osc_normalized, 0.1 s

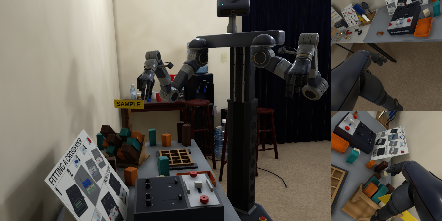R 604 -156 1153, 17 -3 -98, 85 52 13, 96, tips 15 -12 123, 23 106 124, 6 106 125, -10 40 66, -22 39 60. L 353 455 1181, 0 0 -100, -100 0 0, 96, tips 15 12 123, 23 -106 124, 6 -106 125, -10 -40 66, -22 -39 59. Base. Camera 1570 812 1378, -73 -65 -21, -65 76 -4

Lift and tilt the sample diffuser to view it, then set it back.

[-0.049, -0.116, -0.047, -0.018, 0.007, 0.025, -1.00, 0.000, 0.000, 0.000, 0.000, 0.000, 0.000, 0.000, 0.000, 0.000, 0.000, 0.000, 0.000, 0.000, 0.000, 0.000, 0.000, 0.000, 0.000, 0.000, 0.000, 0.000, -1.00, 0.000, 0.000, 0.000, 0.000, 0.000, 0.000, 0.000, 0.000, 0.000, 0.000, 0.000, 0.000, 0.000, 0.000, 0.000, 0.000, 0.000, 0.000]
